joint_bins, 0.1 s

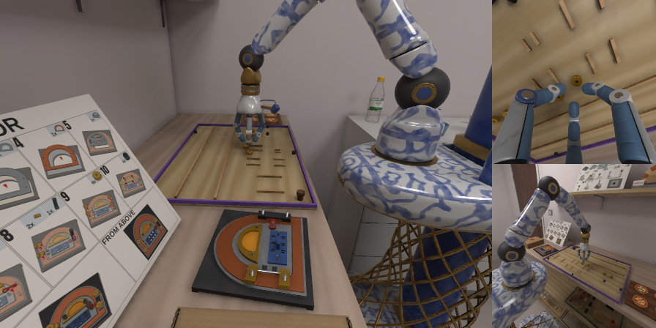R joints 22 30 4 107 -3 42 -47, 487 -145 61, 1 -1 -100, 86 52 1, 30, tips 0 -23 147, 20 12 146, -20 12 147. Torso joints 551. Base. Camera 451 669 348, 5 -90 -42, -100 -6 1

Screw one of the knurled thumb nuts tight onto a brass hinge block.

134 128 136 129 122 128 100 53 128 128 128 128 128 128 128 128 128 128 128 128 128
